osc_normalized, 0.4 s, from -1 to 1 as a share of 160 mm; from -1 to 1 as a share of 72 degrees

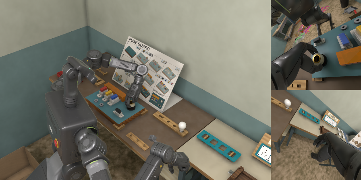R 361 -417 171, 0 0 -100, 100 0 0, 28, tips 15 25 125, 24 68 125, 7 68 125, -10 41 66, -21 39 59. L 446 182 81, 0 1 -100, 86 51 0, 45, tips 18 -16 125, 24 -76 126, 7 -76 125, -10 -43 56, -22 -42 51. Base. Camera -204 -1044 1272, 38 69 -62, 88 -48 1

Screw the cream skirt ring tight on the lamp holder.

[0.001, 0.002, 0.001, 0.000, 0.000, 0.000, 0.41, 0.000, 0.000, 0.000, 0.000, 0.000, 0.000, 0.000, 0.000, 0.000, 0.000, 0.000, 0.000, 0.000, 0.000, 0.000, 0.001, 0.004, 0.002, -0.002, -0.005, 0.648, -0.19, -0.011, 0.025, 0.000, -0.002, -0.052, 0.000, 0.000, -0.033, -0.001, 0.003, 0.003, 0.022, 0.004, 0.014, 0.027, 0.000, 0.000, 0.000]
